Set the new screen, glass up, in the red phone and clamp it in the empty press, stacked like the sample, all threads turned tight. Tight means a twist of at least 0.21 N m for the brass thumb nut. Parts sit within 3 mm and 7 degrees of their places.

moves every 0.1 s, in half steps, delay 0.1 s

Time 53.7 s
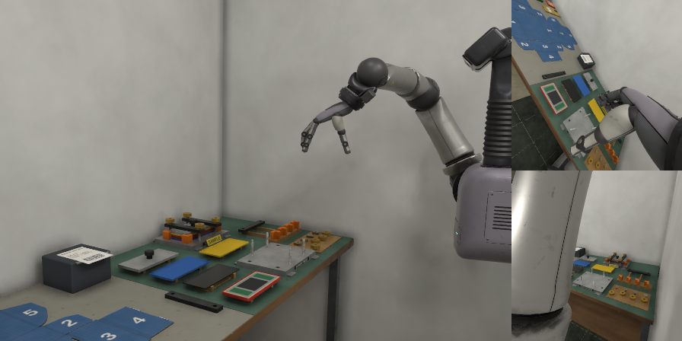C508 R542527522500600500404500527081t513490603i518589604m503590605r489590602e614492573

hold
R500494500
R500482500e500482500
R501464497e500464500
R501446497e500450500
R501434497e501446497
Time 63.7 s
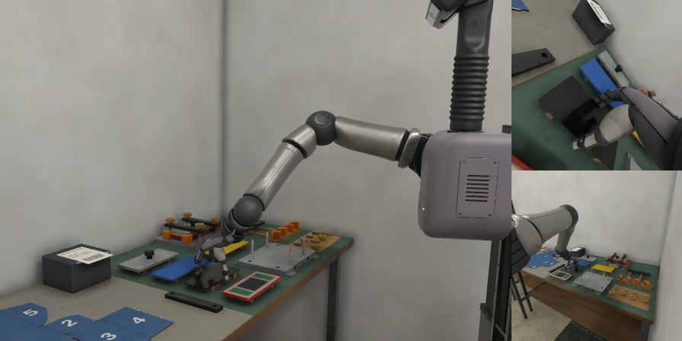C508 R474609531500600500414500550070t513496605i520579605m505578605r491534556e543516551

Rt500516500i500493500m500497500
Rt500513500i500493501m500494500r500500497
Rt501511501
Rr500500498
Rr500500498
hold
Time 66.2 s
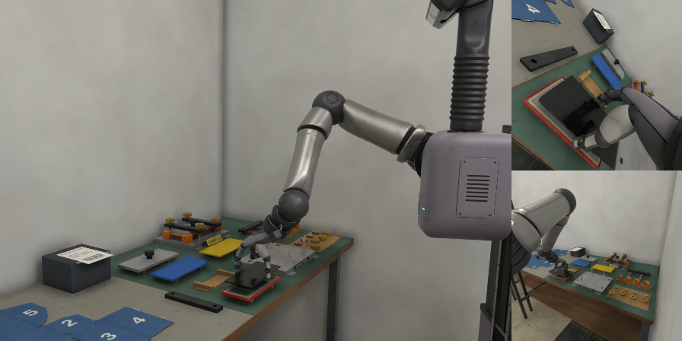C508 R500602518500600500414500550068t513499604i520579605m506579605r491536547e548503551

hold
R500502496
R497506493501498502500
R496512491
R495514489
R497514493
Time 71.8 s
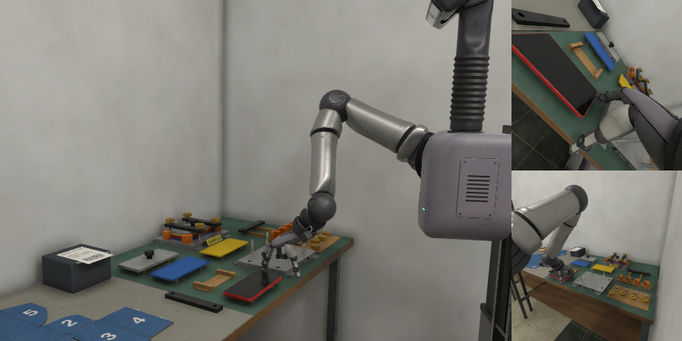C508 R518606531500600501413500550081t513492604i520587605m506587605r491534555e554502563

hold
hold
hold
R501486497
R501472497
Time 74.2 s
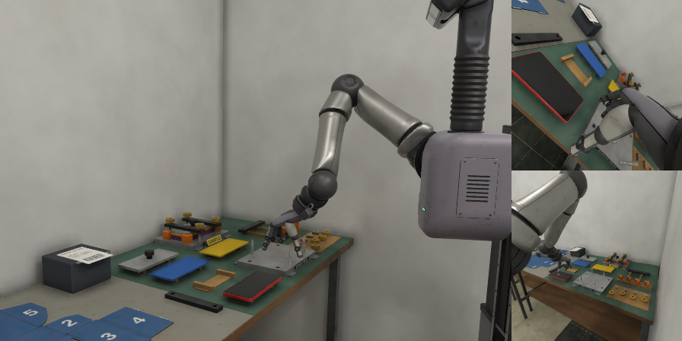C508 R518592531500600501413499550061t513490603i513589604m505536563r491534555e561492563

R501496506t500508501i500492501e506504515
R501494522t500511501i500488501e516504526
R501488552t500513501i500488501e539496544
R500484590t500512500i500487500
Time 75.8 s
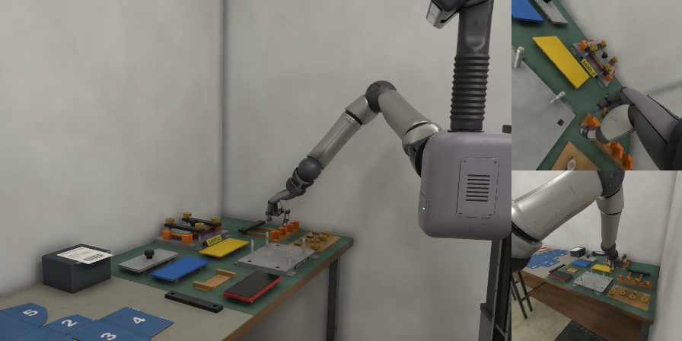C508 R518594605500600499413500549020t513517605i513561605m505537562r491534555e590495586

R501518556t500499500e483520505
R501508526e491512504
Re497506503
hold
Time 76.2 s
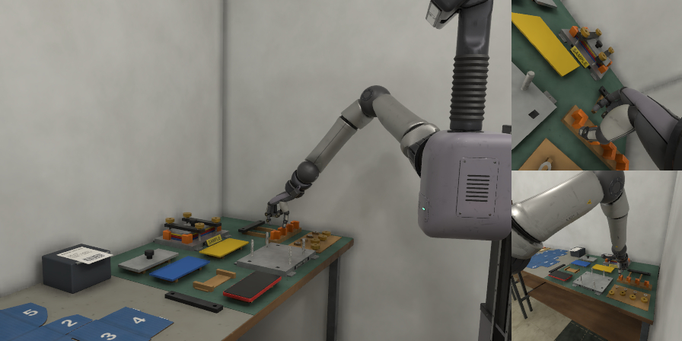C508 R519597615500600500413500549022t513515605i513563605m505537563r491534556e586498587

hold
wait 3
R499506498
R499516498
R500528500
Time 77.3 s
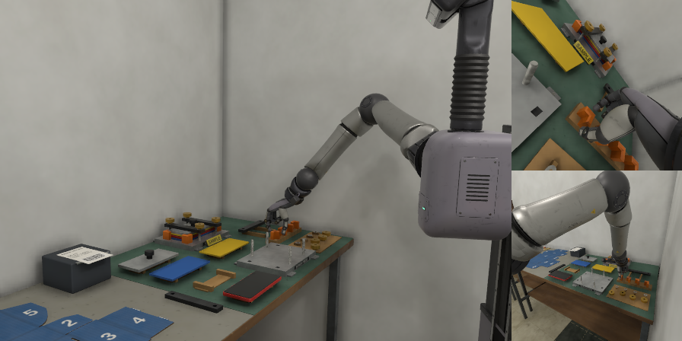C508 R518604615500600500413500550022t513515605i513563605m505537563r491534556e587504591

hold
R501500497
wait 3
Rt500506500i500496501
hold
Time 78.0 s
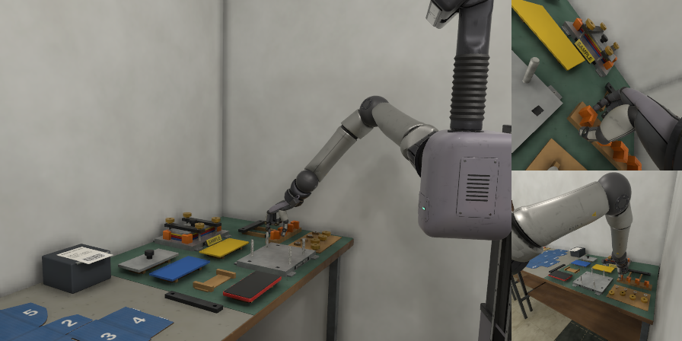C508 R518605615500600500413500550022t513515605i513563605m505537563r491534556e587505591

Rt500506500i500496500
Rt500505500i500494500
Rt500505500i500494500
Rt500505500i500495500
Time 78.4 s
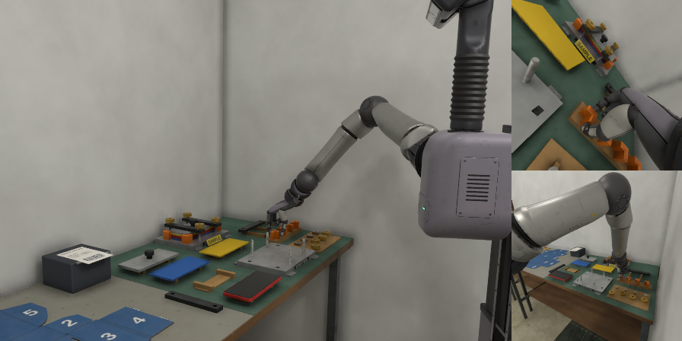C508 R518605615500600500413500550012t513522605i513558606m505537563r491534556e587505591

Rt500501499i500497499
Rt501508498i501492498m500500499r500500499
Rt501514495i502486495m500500497r500500497
Rt501518494i502483494
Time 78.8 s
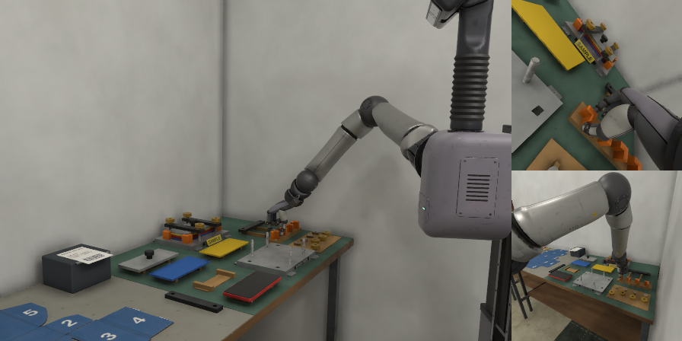C508 R518605615500600500413500550011t513523605i513556606m505537562r491534556e587505591

Rm500500497
Rm500500497r500500498
Ri503483495r500500498
Rm500500497r500500498
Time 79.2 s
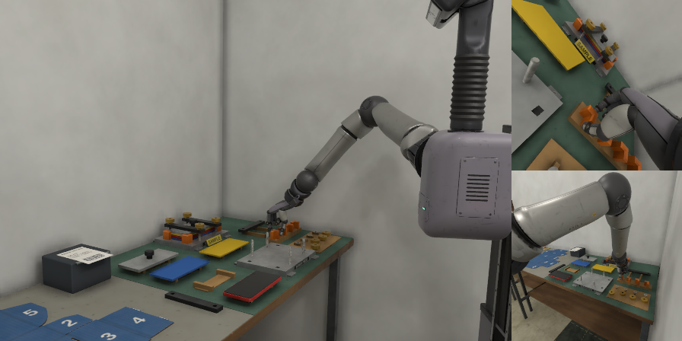C508 R518605615500600500413500550009t513524604i513555605m505537558r491534552e587505591

hold
Rm500500497r500500498
hold
R501492497
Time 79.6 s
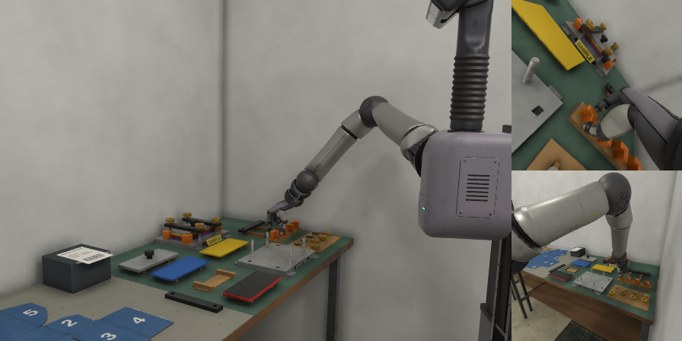C508 R518605615500600500413500550009t513524604i513555606m505537555r491534550e587505591

R501482497i502483494m500501498r500501498
R499470494500494500500
R499460487500486500500
R500458470500462500500
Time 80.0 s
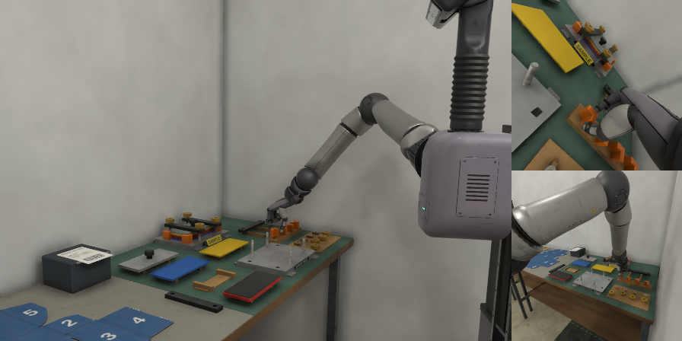C508 R518602615500600500412500548010t513524604i512555605m505538553r491535548e587503590

R500462450500436500500t502517495r500501499
R500470430500408500500e491472480
R498476418500390500500e483482481
R497482409500382500500
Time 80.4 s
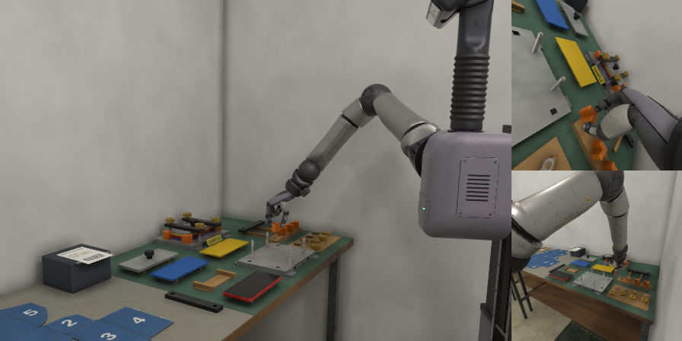C508 R518596607500600500401500511010t513524604i512555605m505538553r491536547e587497587

R496486408500378500500
R498490407499376498500
R499494409499376498500
R499496409499376498500e443520479
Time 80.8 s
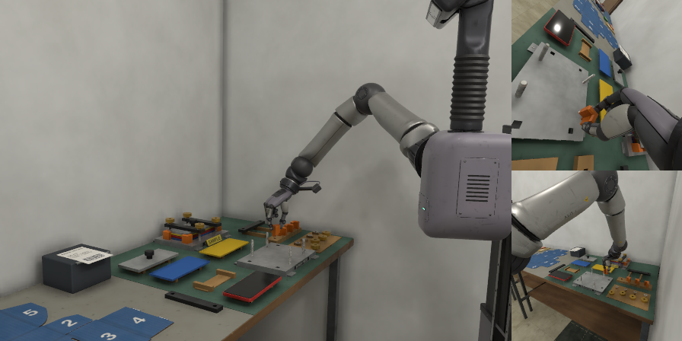C508 R517594591500600500418500443010t513524604i512555605m505538553r491536547e582496584

R498498407500378500500e435522472
R498500407500378500500e429522464
R498504407497378499500e428524455
R498504407499378498500
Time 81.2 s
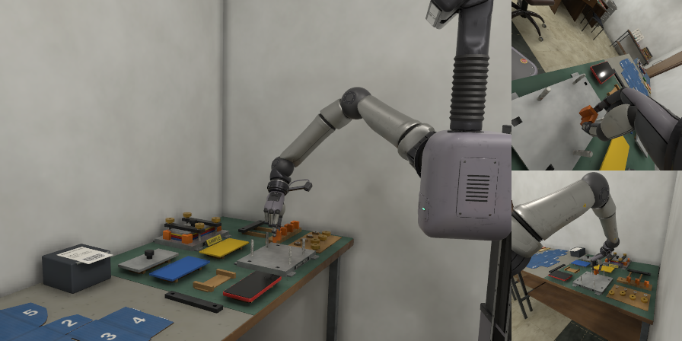C508 R516594574500600501486501401010t513524604i512555605m505538553r491536547e568501578

R498506407499378498500
R498504407499378498500
R498506407499380498500
R499510415497392499500
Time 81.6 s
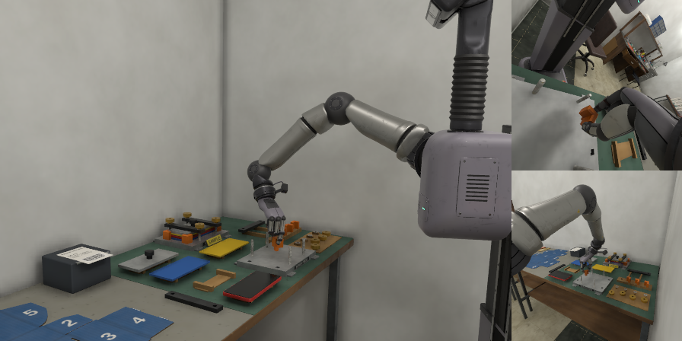C508 R515595559500600501555500417010t513524604i512555605m505538553r491536547e556504567

R501518428498408501500
R500520452500436500500
R500520471500462500500
R501514487
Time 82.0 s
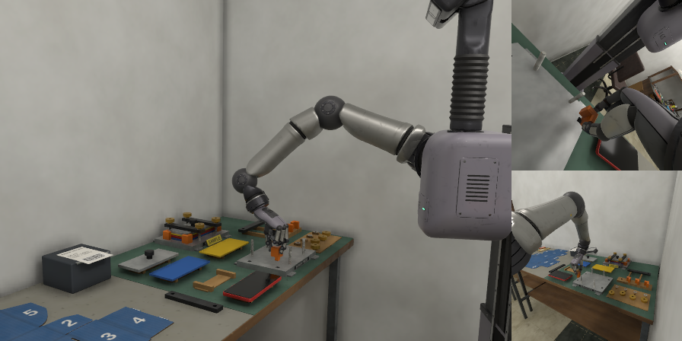C508 R515598549500600500586500448010t513524604i512555605m505538553r491536547e549507558

hold
hold
hold
hold
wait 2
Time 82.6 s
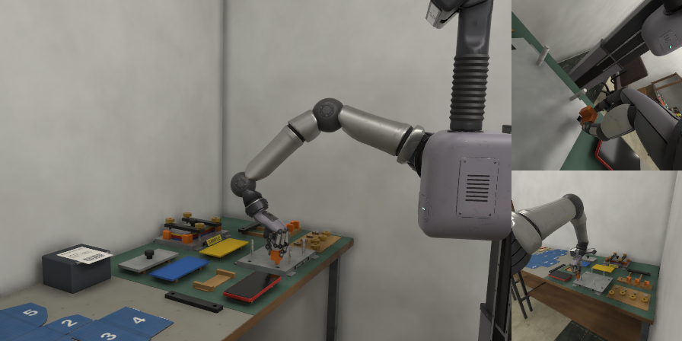C508 R515599549501600500587499450010t513524604i512555605m505538553r491536547e549508557

R502500499
R502504499500498500500
R502512499499498498500
R502516499501498497500
R502520499e491514489
R502518499
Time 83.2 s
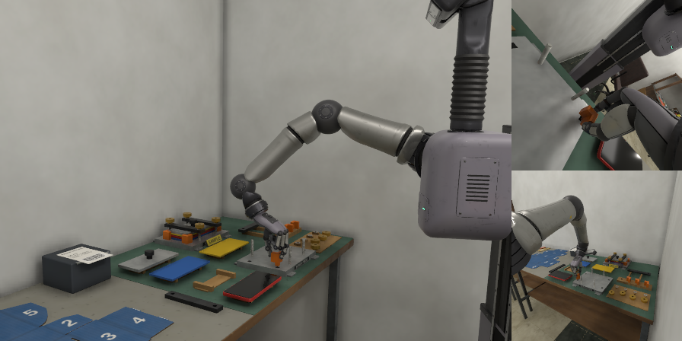C508 R515602549502600500587499451010t513524604i512555605m505538553r491536547e548510557

R501514497
R502510499
hold
hold
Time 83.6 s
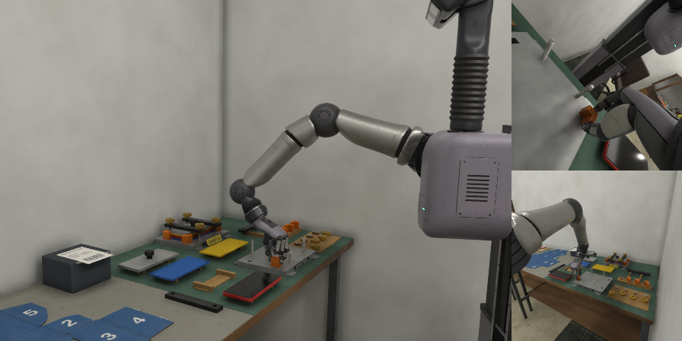C508 R515604549502600500587498451010t513524604i512555605m505538553r491536547e547511556

R501500497
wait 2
Rt500509498i501491498
Rt499500500i500500501
Rt500499500i500502500
Rt500497500i500502500
Rt500496500i500503499
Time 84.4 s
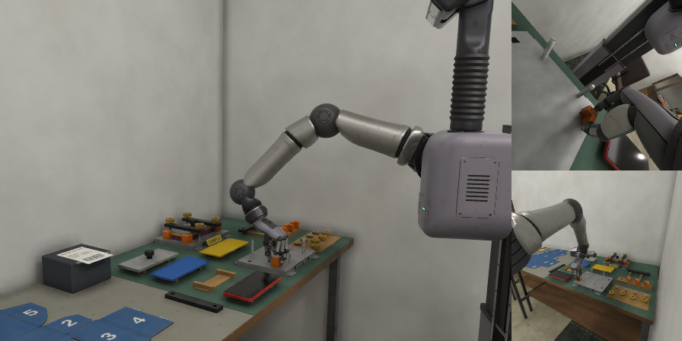C508 R515604549502600500587499451012t512522605i512557606m505538553r491536547e547512556

Rt500493500i500507500m500499502r500499502
Ri500506500m500499506r500499504
Rm500498506r500498506
Rm500499506r500499505
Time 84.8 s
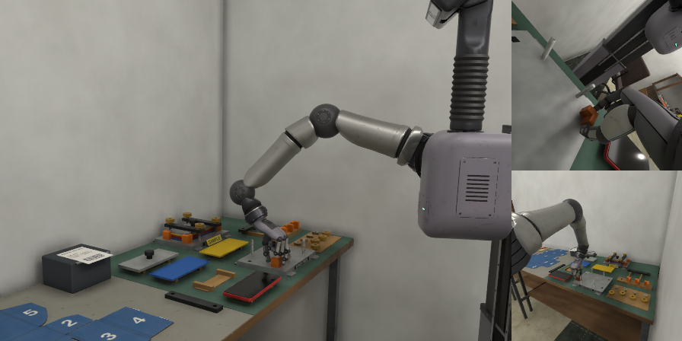C508 R515605549502600500587499451021t512517605i512562606m505537555r491535549e547512556

Rm500500504r500500504
Rm500501503r500500503
R502496499
R502490499
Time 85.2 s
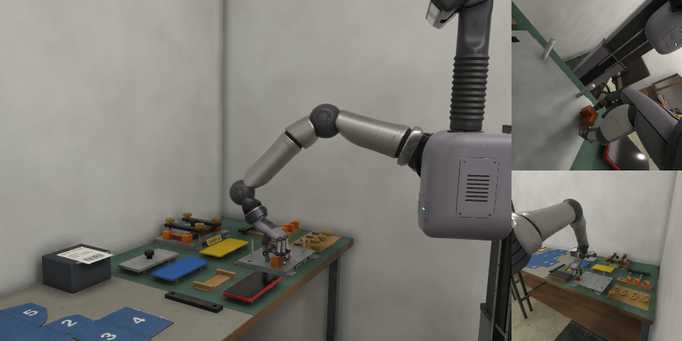C508 R515605549502600500587499451023t512515605i512564606m505536561r491534554e547512556

R502482499
R503470501500506500500
R502456510500516500500
R506452528500538500500
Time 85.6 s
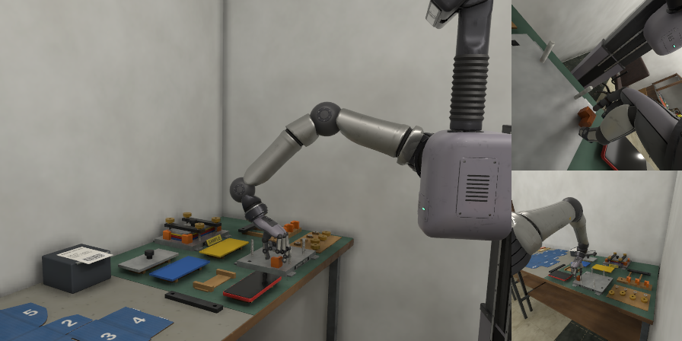C508 R515601549502600500586499450023t512515605i512564606m505537562r492534555e548509557

R507458551500564500500
R511470574501588502500
R512480587503604501500
R513486593502612499500
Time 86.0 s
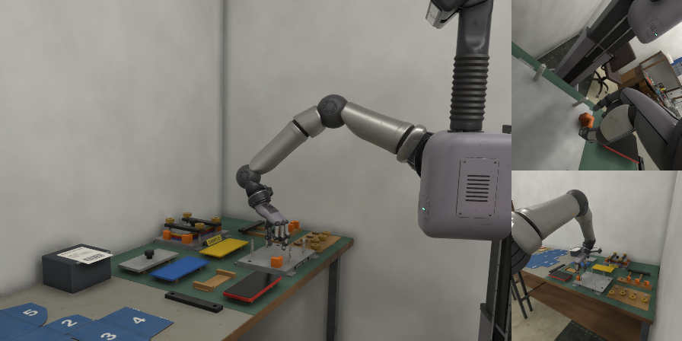C508 R516595559501600500561499421023t512515605i512564606m505537562r492534555e556504568

R513488593502614499500e572482569
R513490593500616500500e575480561
R514490595501616502500
R514492595503616501500
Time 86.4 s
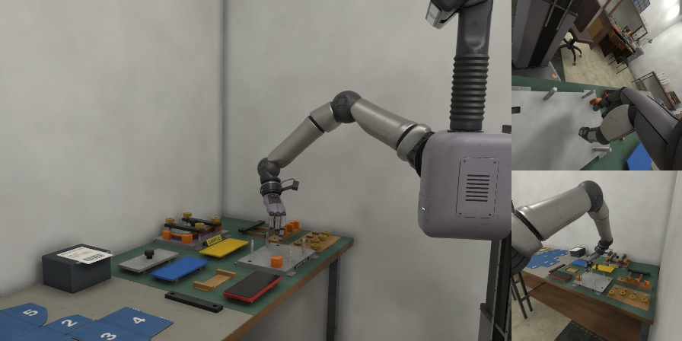C508 R518593573501600500507500400023t512515605i512564606m505537562r492534555e566502577

R514494595503616501500
R512496595503616501500
R511498594501616502500e560482522
R512500595501616502500
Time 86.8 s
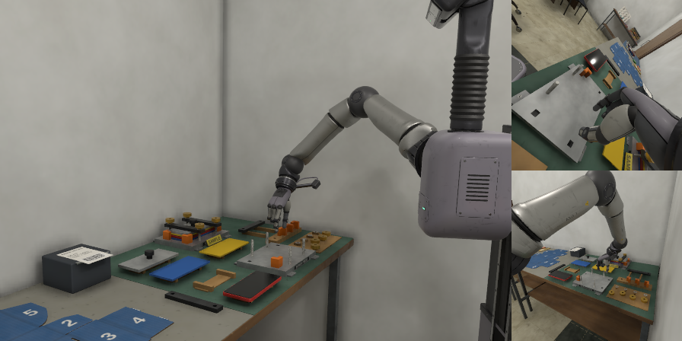C508 R520592589501600500441501419023t512515605i512564606m505537562r492534555e579498584

R514504595500616500500
R514508595502616499500
R512510595502616499500
R511512594503614501500
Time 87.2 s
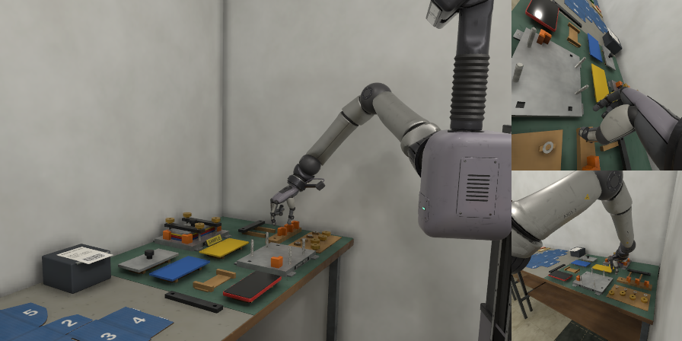C508 R522593608500600500401500483023t512515605i512564606m505537562r492534555e588496586

R511514589503610501500
R510514577503594501500
R508512558503572501500
R505508535501546502500
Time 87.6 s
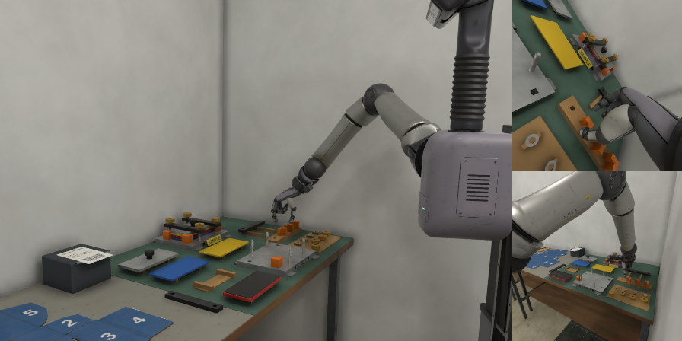C508 R524596621500600500408500538023t512515605i512564606m505537562r492534555e588497587

R503502516
R501498506500508500500
R500498500
hold
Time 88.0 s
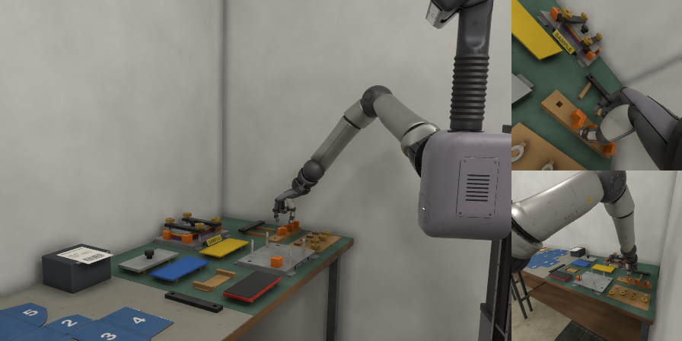C508 R525597626499600500417500556023t512515605i512564606m505537562r492534555e587498588

hold
hold
hold
R499508498502496499500
R499518498502490499500
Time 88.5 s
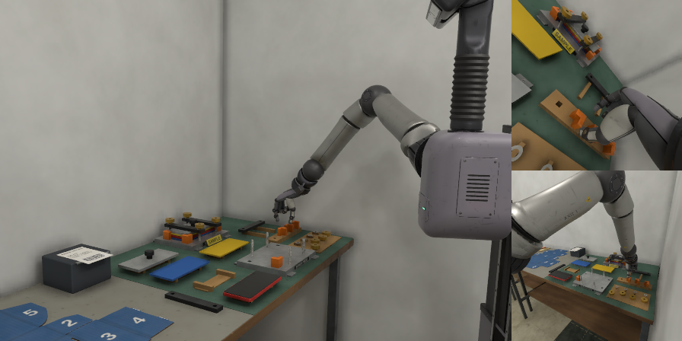C508 R525597626500600500417500556023t512515605i512564606m505537562r492534555e587498587

R499530498502488499500
R499536498500490500500
R499534498
R499524498500496500500
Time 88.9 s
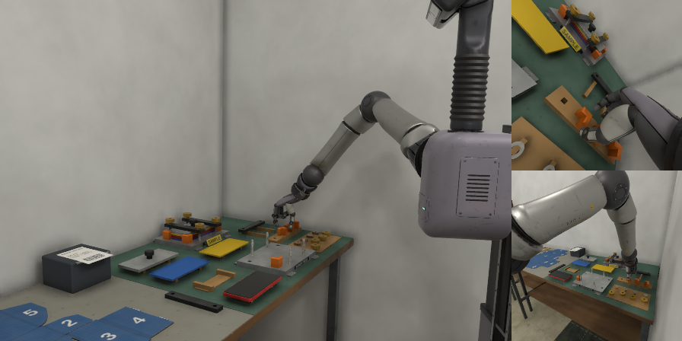C508 R524602626500600501414500551023t512515605i512564606m505537562r492534555e588502590

R499512498
hold
hold
R501498497
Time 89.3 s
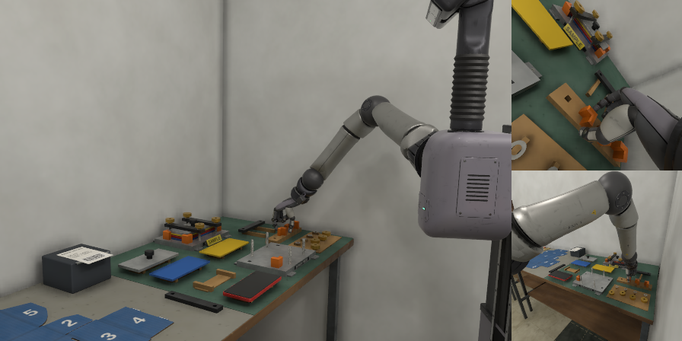C508 R524605626500600501413500550023t512515605i512564606m505537562r492534555e588505591

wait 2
Rt500506500i500494500
hold
Ri500494500
Rt500505500i500494500
Rt500504500i500494500
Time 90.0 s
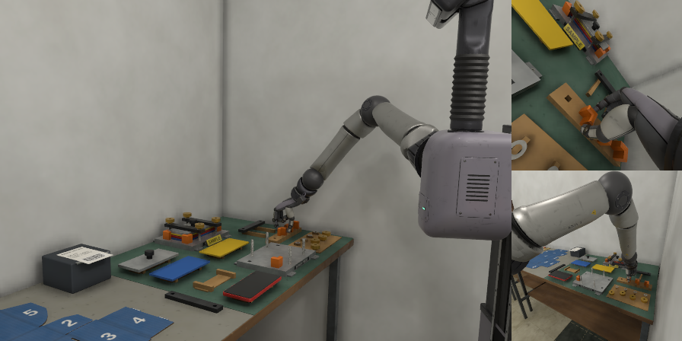C508 R524605626500600501413500550014t513520605i512558606m505537562r492534555e588505591

Rt500505500i501493500
Rt500504499i501495499
Rt501510497i502489496m500500498r500500498
Rt502516495i503483494m500500497
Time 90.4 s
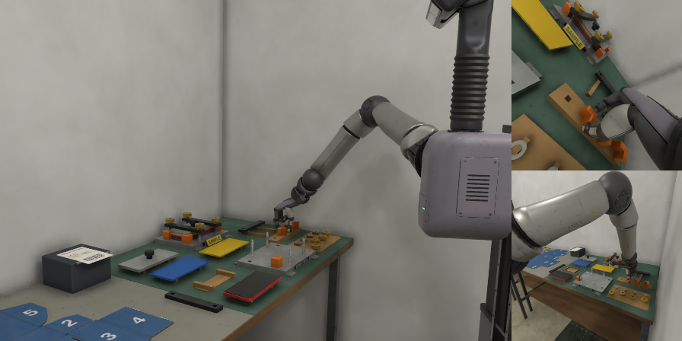C508 R524605626500600501413500550011t512522605i513555606m505537562r492534555e588505591

Rt502517495i503483494r500500497
Rt501518494i502483494m500500497
Rr500500498
Rt502517495m500500497r500500498
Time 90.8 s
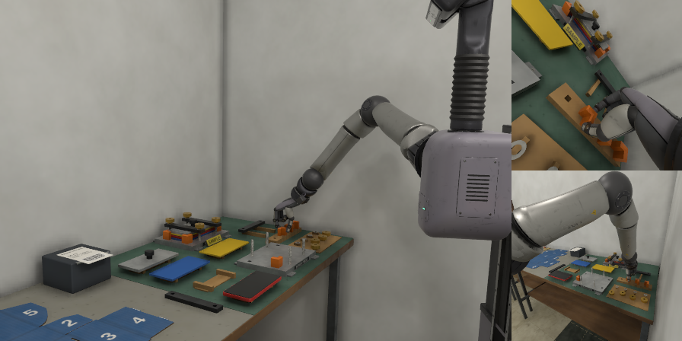C508 R524605626500600501413500550010t513523604i514554606m505537559r492534552e588505591

Rr500500498
hold
Rm500500498r500501498
hold
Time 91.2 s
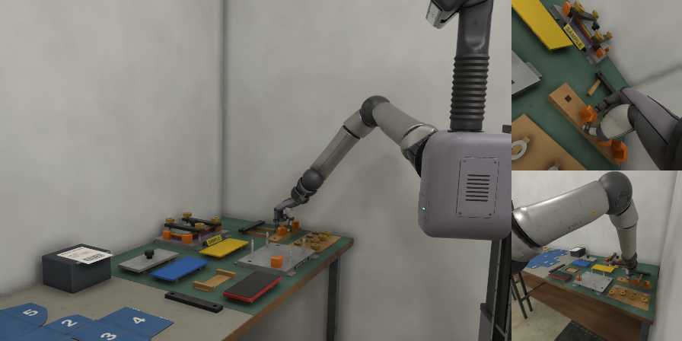C508 R524605626500600501413500550010t513523604i513554605m506537555r492534549e588505591

R501492497
R501484497m500501498r500501498
R502472495500504500500
R505462487500512500500
R511458467500534500500e524464489
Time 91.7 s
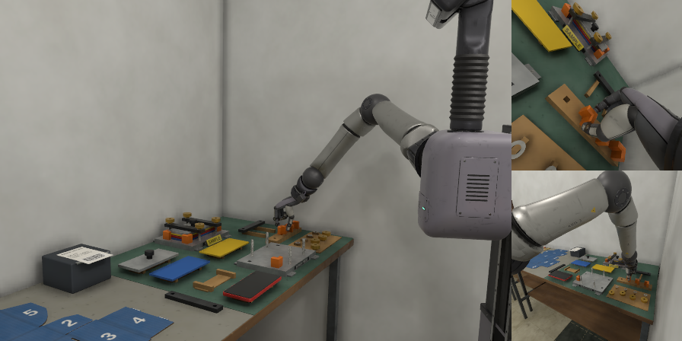C508 R524602626500600500414500551010t513523604i513554605m506538553r491535547e588502590

R517462444500556500500e537470495
R525472419500582500500e532480499
R532482400500600500500e504488494
R535488391500612500500e473492488
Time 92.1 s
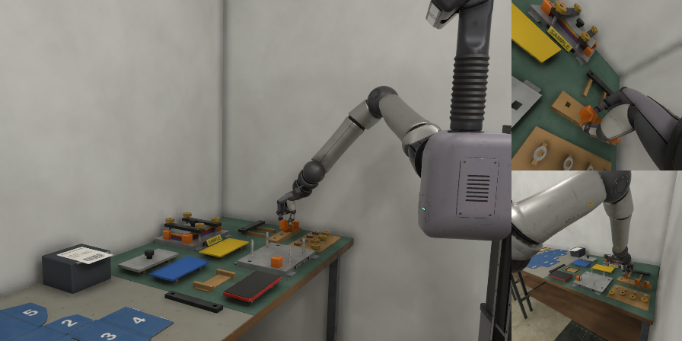C508 R527597618500600500431500572010t513523604i513554605m506538553r491536547e593498589

R536494390502616499500e445498480
R536498390501618497500
R535502392501616497500
R532510400501604497500
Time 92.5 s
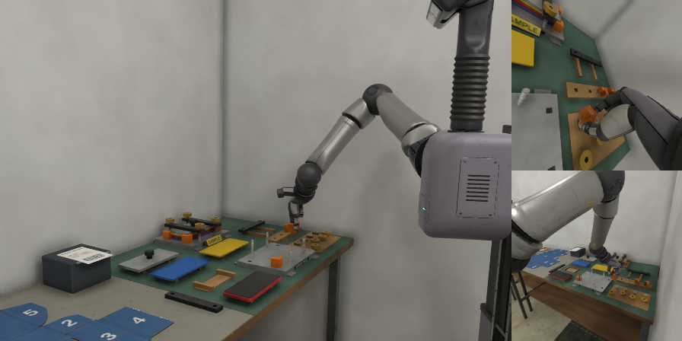C508 R532595600499600500491500600010t513523604i513554605m506538553r491536547e586497586

R528516415501586497500
R518520442500558500500
R510520467500534500500
R504514485500516500500
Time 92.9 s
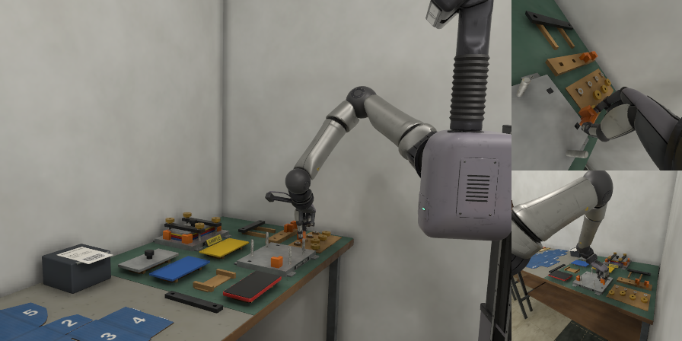C508 R537598586500600501543499590010t513523604i513554605m506538553r491536547e574499582

hold
hold
hold
hold
hold
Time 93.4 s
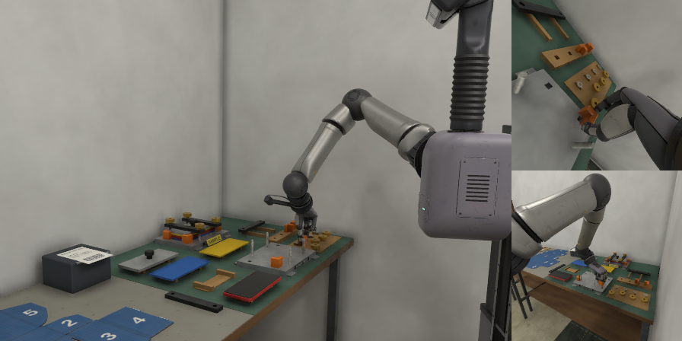C508 R537600584501600501549499587010t513523604i513554605m506538553r491536547e572501581

hold
R502504499
R500510500
R500518500
R499520498
R501520497
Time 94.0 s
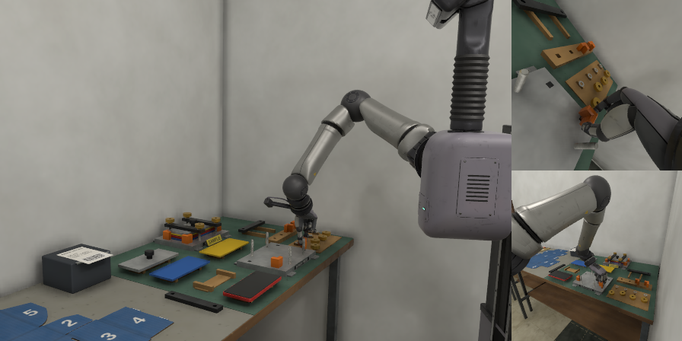C508 R537602584501600501549499587010t513523604i513554605m506538553r491536547e571502581

R501516497
hold
hold
hold
